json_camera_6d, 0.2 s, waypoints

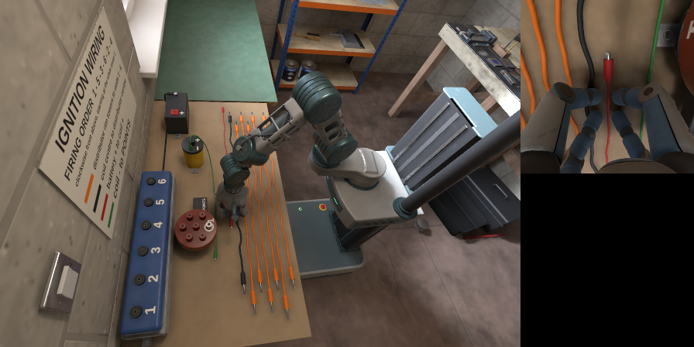R -108 129 956, -14 55 82, -79 -57 25, 27, tips 0 -23 158, 23 0 157, 0 23 157, -22 0 157. Base. Camera 1715, 14 -54 -83
{"arm": {"position": [-0.108, 0.129, 0.956], "rotation": [-0.603, 0.613, -0.511, -0.785, -0.568, 0.246], "gripper": 0.027, "thumb": [0.000, -0.023, 0.158], "index": [0.023, 0.000, 0.157], "middle": [0.000, 0.023, 0.157], "ring": [-0.022, 0.000, 0.157]}, "base": [0.000, 0.000, 0.000]}

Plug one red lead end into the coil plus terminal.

{"arm": {"position": [-0.107, 0.137, 0.951], "rotation": [-0.603, 0.613, -0.511, -0.786, -0.568, 0.246], "gripper": 0.027, "thumb": [0.000, -0.023, 0.157], "index": [0.023, 0.000, 0.157], "middle": [0.000, 0.023, 0.157], "ring": [-0.023, 0.000, 0.157]}, "base": [0.000, 0.000, 0.000]}
